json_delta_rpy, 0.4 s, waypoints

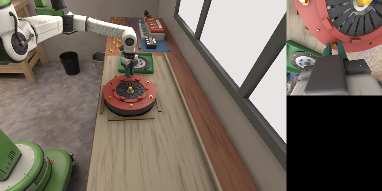R 686 370 115, 0 0 -100, -69 -72 0, 23. Base. Camera 734 -451 696, 4 73 -68, 100 0 6

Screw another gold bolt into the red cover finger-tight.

{"arm": {"position": {"x": -0.1, "y": -0.2, "z": -0.3}, "rotation": {"roll": -0.1, "pitch": 0.0, "yaw": 51.1}}, "base": {"forward": -0.1, "left": 0.1, "turn_left": 0.0}}
